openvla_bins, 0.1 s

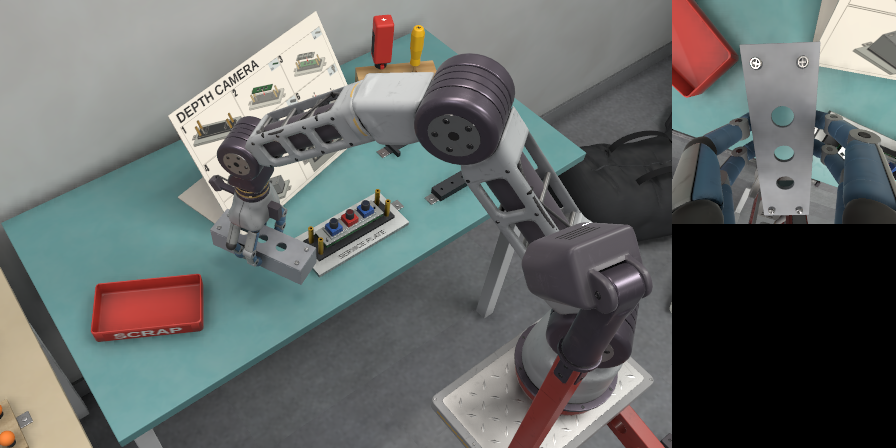R -144 34 1298, -2 62 79, 48 -69 55, 51, tips 19 -34 146, 18 33 146, -18 34 146, -18 -34 146. Camera 1150, 0 -62 -79

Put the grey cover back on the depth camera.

142 120 131 128 113 108 73 128 128 128 128 128 128 128 128 128 128 128 128
